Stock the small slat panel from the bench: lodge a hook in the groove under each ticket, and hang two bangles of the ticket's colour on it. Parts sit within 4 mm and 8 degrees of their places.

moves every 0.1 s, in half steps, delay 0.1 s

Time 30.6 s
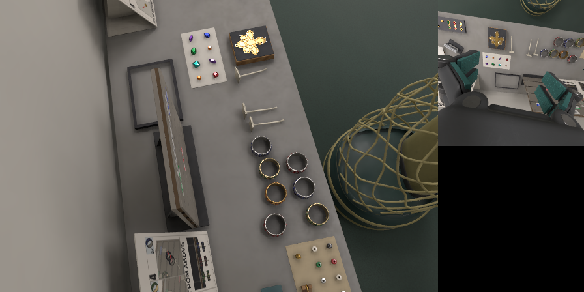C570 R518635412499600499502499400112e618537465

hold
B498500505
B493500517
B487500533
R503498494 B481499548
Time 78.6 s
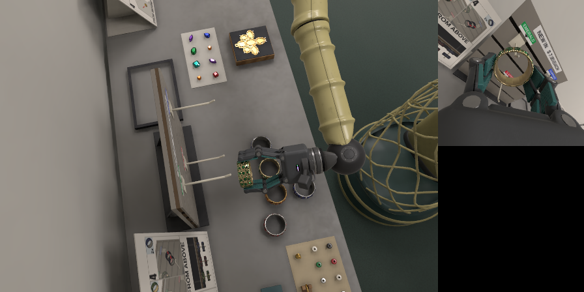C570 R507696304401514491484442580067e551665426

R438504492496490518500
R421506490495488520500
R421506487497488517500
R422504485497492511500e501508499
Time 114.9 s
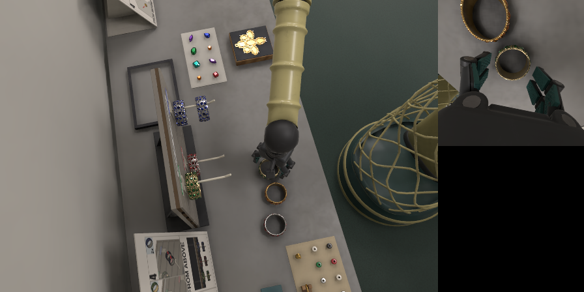C570 R529755325500600500417500556082e552656435

hold
hold
R500500500500502500479
hold
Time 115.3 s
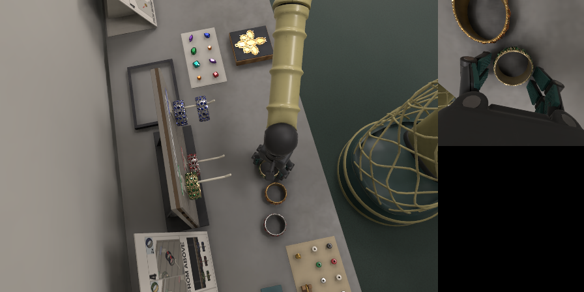C570 R529757325500600500417500556082e552656435

R500500500500500500500
hold
hold
hold
R501476499499500504500
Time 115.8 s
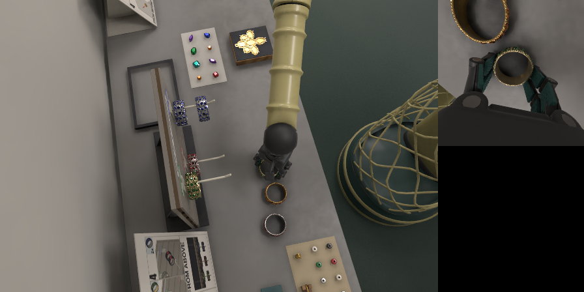C570 R529757325500600500418500557067e552656435

R500450497497502511500
R497438494495504523500
R496442493493504530500
R494444492492504534500e503472520
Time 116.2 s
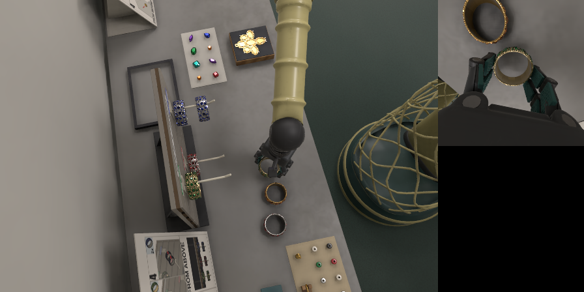C570 R529747325488599497419492558067e552649438

R493444487490504535500e499476516
R491444486492504537500e502478510
R491444486492504537500
R491444483492504537500
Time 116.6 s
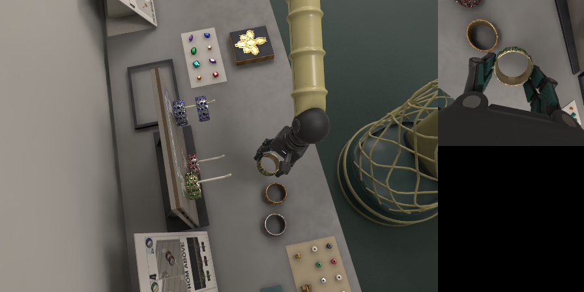C570 R527737323466594492424477561067e552645441

R490444482490506535500
R487446482490506535500
R487448482492504537500
R487448479492504537500
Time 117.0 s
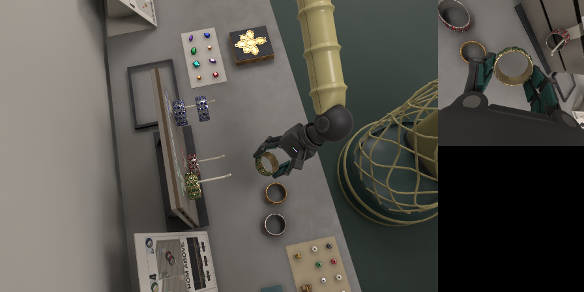C570 R525725319442581488435463566067e552642440

R486448478492504537500
R484448476492504537500
R484450476490504535500
R481452476490506535500
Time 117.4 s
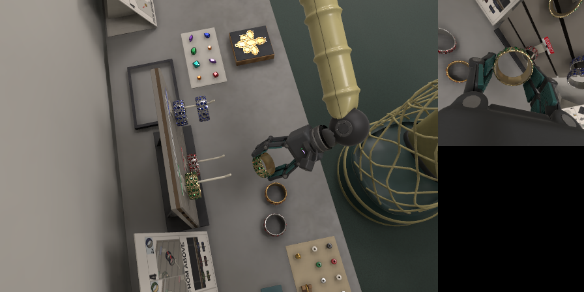C570 R521712314420559486450450571067e551639433

R477452475492506537500e494502469
R473454473492504537500e495504465
R473456473492504537500e495502465
R470462476490504535500e497508463
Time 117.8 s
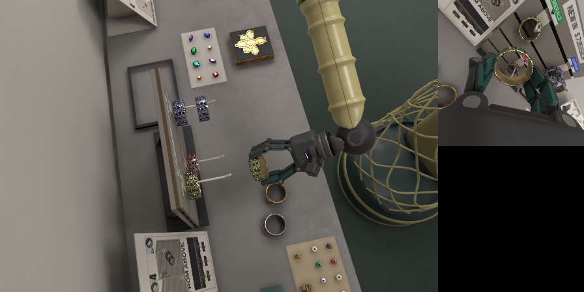C570 R516703309409538486465444575067e550639428

R466468478492504534500
R470480485495504526500
R477486489496502518500
R483494495497502514500
